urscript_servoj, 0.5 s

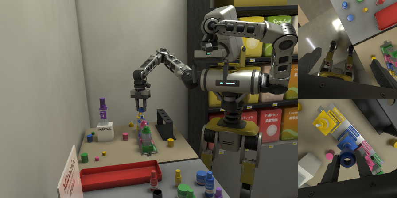R joints 44 130 -57 126 -70 69 -9, 209 -476 1006, 0 0 -100, -17 99 0, 34. L joints 138 6 -106 70 138 -98 61, 404 -10 1236, 0 0 -100, 0 -100 0, 110. Torso joints 421. Base. Camera 1290 244 1395, -83 -51 -24, -51 86 -5
servoj([0.7609, 2.2624, -1.0011, 2.1975, -1.2222, 1.2098, -0.1527]) # right
rq_move(177) # right
servoj([2.4024, 0.0963, -1.8527, 1.2242, 2.4039, -1.7094, 1.0655]) # left
rq_move(0) # left
set_torso([0.421])
set_base([0.000, 0.000, 0.0000])

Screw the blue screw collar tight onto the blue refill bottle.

servoj([0.7358, 2.2289, -1.0589, 2.2057, -1.2817, 1.1393, -0.1238]) # right
rq_move(196) # right
servoj([2.4031, 0.0974, -1.8526, 1.2258, 2.4038, -1.7088, 1.0660]) # left
set_base([0.000, 0.000, 0.0002])
